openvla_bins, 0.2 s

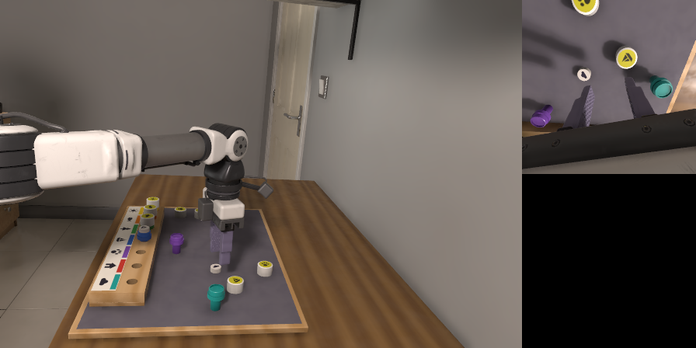R -82 156 790, -8 96 28, 42 29 -86, 45. Base. Camera 459, 9 -96 -28

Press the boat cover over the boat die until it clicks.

146 133 118 127 130 129 105 128 128 128
